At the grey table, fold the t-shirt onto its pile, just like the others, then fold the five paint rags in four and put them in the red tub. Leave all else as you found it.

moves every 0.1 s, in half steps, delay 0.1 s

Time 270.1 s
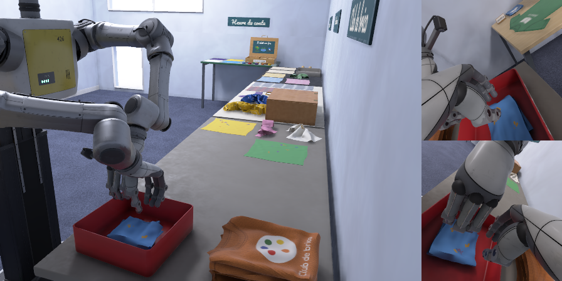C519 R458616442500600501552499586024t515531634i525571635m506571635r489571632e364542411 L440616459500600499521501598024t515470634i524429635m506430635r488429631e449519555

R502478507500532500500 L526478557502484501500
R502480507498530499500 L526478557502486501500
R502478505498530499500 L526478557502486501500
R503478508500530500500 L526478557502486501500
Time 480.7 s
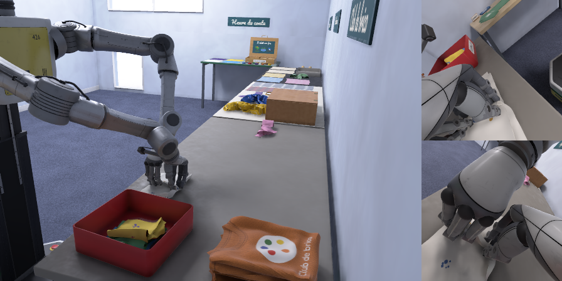C519 R468647531500600501535499594006t516533635i525555636m507556636r488553632e398556463 L448647537500600499535501594006t516467635i525444636m507444636r488447632e446534617

Rt502520495i498490496m499497497 Lt502488497i499503498m500503498
Rt504531489i496484493m499494496 Lt503475493i497508496m499506497
Rt505536484i494481491m499490495 Lt504465487i496514493m499510495
Rt504534485 Lt505464484i496516492m499511494
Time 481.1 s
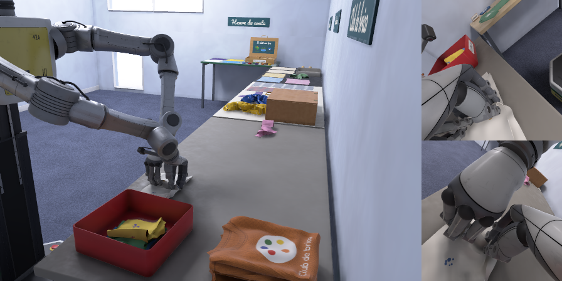C519 R468647531500600501535499594000t517540634i527552635m507556635r488552631e398557463 L448647538500600499535501594000t517462634i525446635m506444636r488447632e446534617

Rt504532485i493483492 Lt504467485
Rt504533485 Lt504467485
R499510497t504533485i494481491m499489495 L496510500t504467485
Rt504533485 Lt504467485
R498510499t504533485 Lt504467485
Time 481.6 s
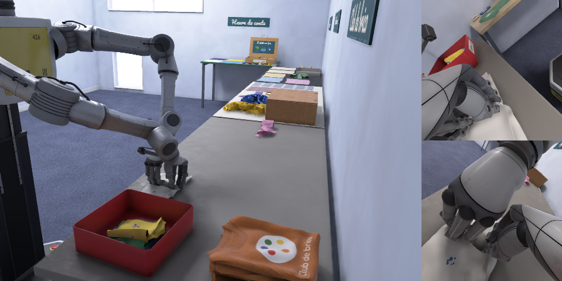C519 R468647531500600501535499594000t517540634i525553635m507556635r488552631e398557463 L448647538500600499535501594000t517460634i527446635m506444636r488447632e446534617

Rt504533485 L496510500t504467485
Rt504533485 Lt504467485
Rt504533485 L494510500t504467485
R498510499t504533485 Lt504467485
Rt504533485 Lt504467485
R500510500t504533485 L496510500t504467485
Rt504533485 Lt504467485
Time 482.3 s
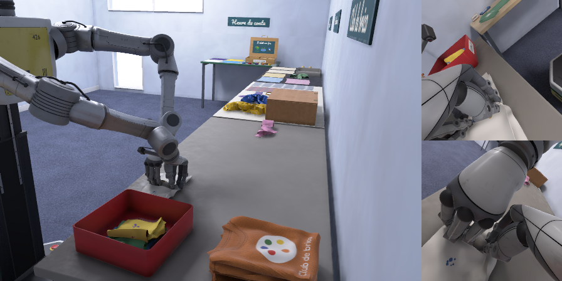C519 R468647531500600501535499594000t517540634i525553635m507555635r488552631e398557463 L448647537500600499535501594000t517460634i527446635m506444636r488447632e446534616

Rt504533485 Lt504467485
R498510499t504533485 L496510500t504467485
Rt504533485 Lt504467485
Rt504533485 Lt504467485
Rt504533485 Lt504467485
Rt504533485 L496510500t504467485
Rt504533485 Lt504467485
Rt504533485 Lt504467485
Rt504533485 Lt504467485
Rt504533485 Lt504467485
Rt504533485 Lt504467485
Rt504533485 Lt504467485
R498504499t504533485 L496504500t504467485
R498496499t504533485 L496496500t504467485
R498490499t504533485 L496490500t504468485
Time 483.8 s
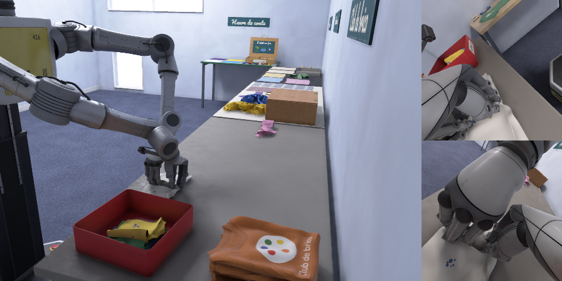C519 R468647532500600501535499594000t517540634i525553635m507556636r488552631e398556463 L448647537500600499535501594000t517460634i527446635m506444636r488447631e446533616

R496484499t504533485 L496484500t504468485
R496480499501500498500t504533485 L496482500t504468485
R496480499t504533485e506482496 L496482500t504468485
R496484499t504533485 L496484499t504468485
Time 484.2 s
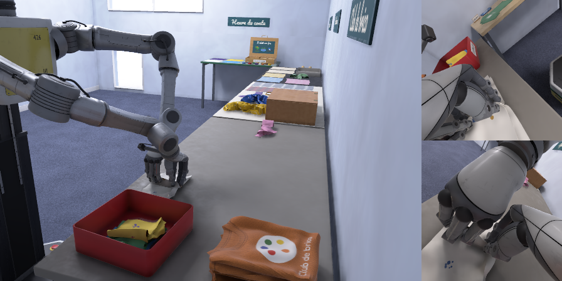C519 R468644532501600501535499594000t517540634i525553635m507556636r488552631e398554461 L448644537500600499535501594000t517460634i527446635m506444636r488448631e446531617

R498482499t504533485 L498482499t504468485
R498470499t504533485 L498472499t504468485
R496460499t504533485 L497462501t504468485
R496456500t504533485 L497456501t504468485
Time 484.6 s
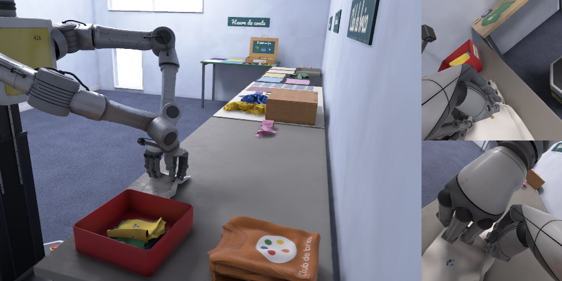C519 R468638532500600501535499594000t517540634i525553635m507556636r488552631e399550459 L448638537500600499535501594000t517459634i527446635m506444636r488448631e446526618

R497454501t504533485 L496454499t504468485
R498454499t504533485 L498454499t504468485
R498454499t504533485e503466493 L498456499t504468485
R496456499t504533485e506466496 L496456499t504468485
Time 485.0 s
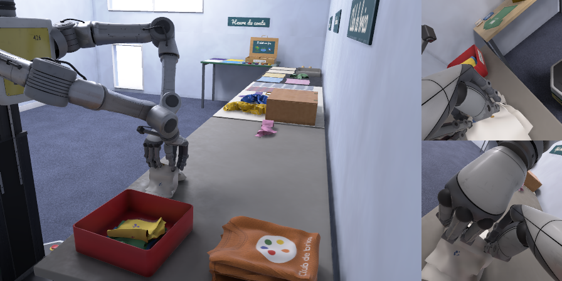C519 R468628532501600501535499594000t517540634i525553635m507556636r488552631e399543456 L448628538500600499535501594000t517459634i527446635m506444636r488448631e446517619

R496456499t504533485 L496456499t504468485
R497460497t504533485 L499460497t504468485
R502464494t504533485 L502464494t504468485
R502466494t504533485 L503466493t504468485
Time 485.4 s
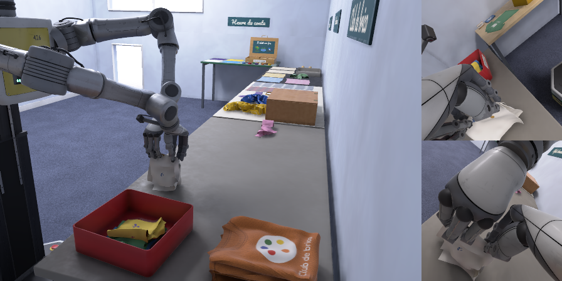C519 R469618531501600501535499594000t517540634i525553635m507556636r488552631e400535454 L448618537500600499535501594000t517459634i527446635m506444636r488448631e445507619

R503466493t504533485 L503466493t504468485
R501466492t504533485 L500466494t504468485
R502468490t504533485 L501468492t504468485
R504474478t504533485 L505474476t504468485
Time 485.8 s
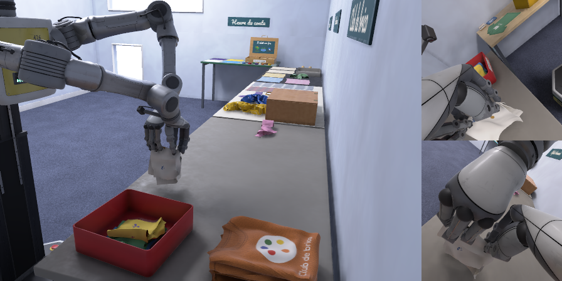C519 R470611530501600501535499594000t517540634i525553635m507556636r488552631e399532452 L449611536500600499535501594000t517459634i527446635m506444636r488448631e444501618

R508482462t504533485e492492486 L507482460t504468485
R510486452t504533485 L508486452t504468485
R510486450t504533485 L510486450t504468485
R508486452t504533485 L510486452t504468485
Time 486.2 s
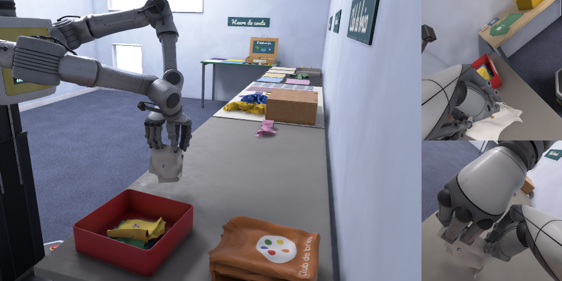C519 R472607521501600501535498594000t517540634i525553635m507556636r488552631e397530448 L452607526499600499535501594000t517459634i527446635m506444636r488448631e444497609

R508486452t504533485 L507486453t504468485
R506494451t504533485 L506494451t504468485
R505502446t504533485 L505502446t504468485
R504506444t504533485e493510489 L502506443t504468485
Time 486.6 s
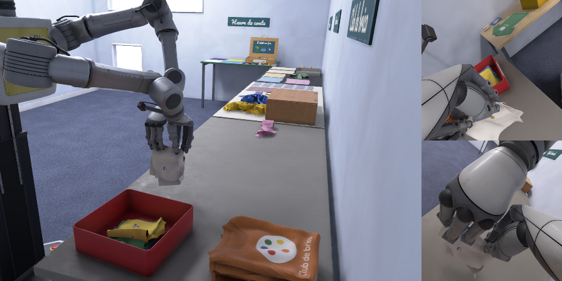C519 R474605510501600501535498594000t517540634i525553635m507556636r488552631e394531443 L454605515499600499535501594000t517459634i527446635m506444636r488448631e443498599

R502508443t504533485e492506488 L502506443t504468485
R502506445t504533485 L502506445t504468485
R501506447t504533485 L500506449t504468485
R495508456t504533485 L495510456t504468485
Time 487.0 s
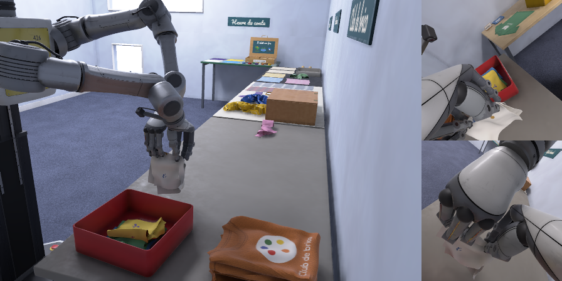C519 R475606499501600502535498594000t517540634i525553635m507556636r488552631e392532440 L455606505499600499535501594000t517459634i527446635m506444636r488448631e443500591

R490510464t504533485 L490512464t504468485
R486512469t504533485 L486512469t504468485
R487512473t504533485 L485512473t504468485
R489508483t504533485 L489508483t504468485
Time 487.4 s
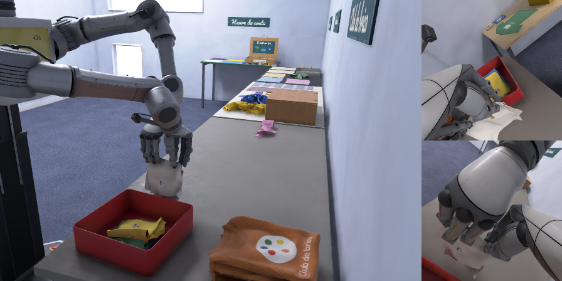C519 R473609490501600501535498594000t517540634i525553635m507556636r488552631e388534436 L453608496499600499535501594000t517459634i527446635m506444636r488448631e442503582

R496502494t504533485 Lt504468485
Rt504533485 Lt504468485
Rt504533485 Lt504468485
Rt504533485 Lt504468485
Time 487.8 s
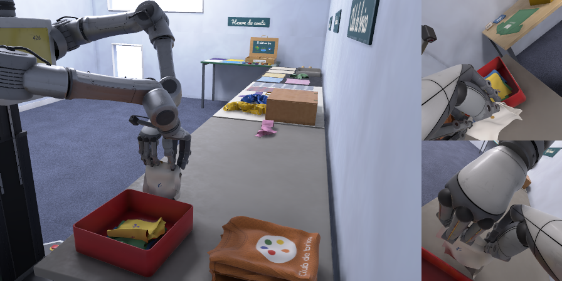C519 R473609489500600501535498594000t517540634i525553635m507556636r488552631e388535435 L453609495500600499535501594000t517459634i527446635m506444636r488448631e442504581

Rt504533485 Lt504468485
R497500503t504533485 L497502503t504468485
Rt504533485 Lt504468485
R499500504t504533485 Lt504468485
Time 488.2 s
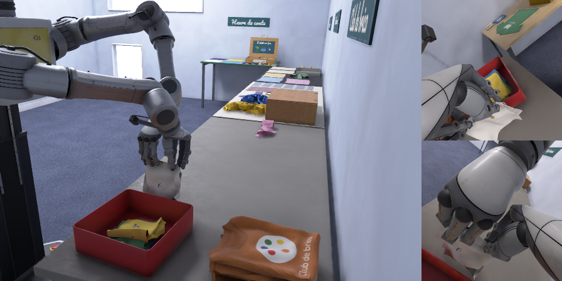C519 R473609489500600501535499594000t517540634i525553635m507556636r488552631e388535435 L453609495500600499535501594000t517459634i527446635m506444636r488448631e442504581

Rt504533485 Lt504468485
Rt504533485 Lt504468485
Rt504533485 Lt504468485
Rt504533485 Lt504468485
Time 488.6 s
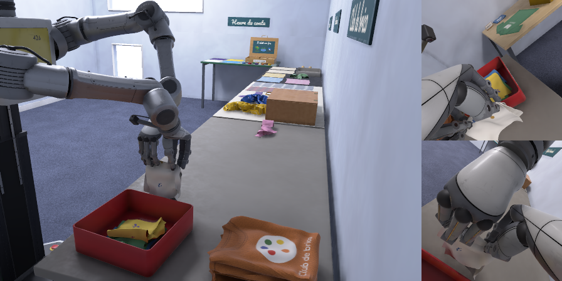C519 R473609490500600501535499594000t517540634i525553635m507556636r488552631e388535435 L453609495500600499535501594000t517459634i527446635m506444636r488448631e442504581

Rt504533485 Lt504468485
Rt504533485 Lt504468485
Rt504533485 Lt504468485
Rt504533485 Lt504468485
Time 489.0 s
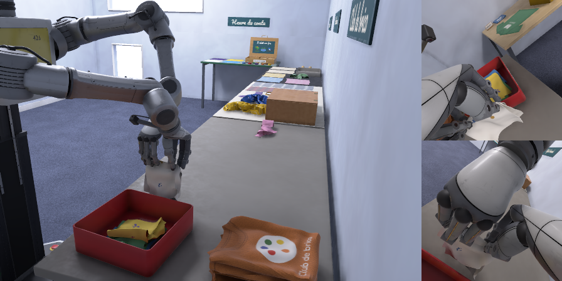C519 R473609490500600501535499594000t517540634i525553635m507556636r488552631e388535435 L453609495500600499535501594000t517459634i527446635m506444636r488448631e442504581

Rt504533485 Lt504468485
Rt504533485 Lt504468485
Rt504533485 Lt504468485
Rt504533485 Lt504468485
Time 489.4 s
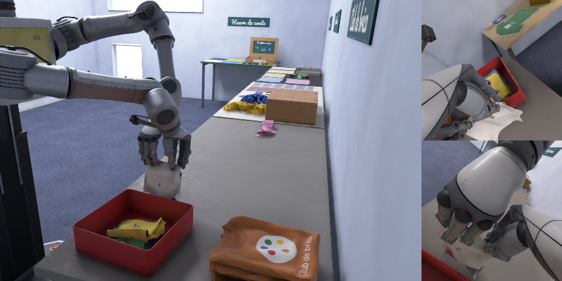C519 R473609490500600501535499594000t517540634i525553635m507556636r488552631e388535435 L453609495500600499535501594000t517459634i527446635m506444636r488448631e442504581

Rt504533485 Lt504468485
Rt504533485 Lt504468485
R496502494t504533485 L495502496t504468485
R491504484t504533485e497498497 L490506486t504468485
R488506476t504533485 L488508476t504468485
R487506472t504533485 L487506473t504468485
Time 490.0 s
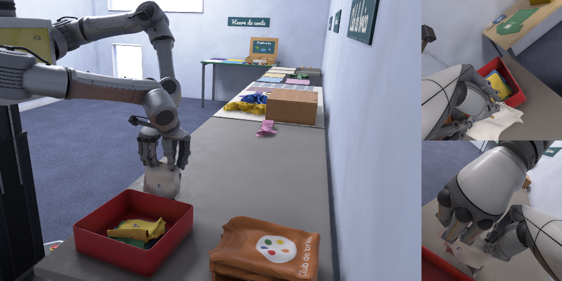C519 R472609487500600501535499594000t517540634i525553635m507556636r488552631e386534434 L452610493500600499535501594000t517459634i527446635m506444636r488448631e441505579

R487506472t504533485 L487506473t504468485
R488506476t504533485 L488506476t504468485
R488508476t504533485 L488506476t504468485
R488508474t504533485 L488506476t504468485
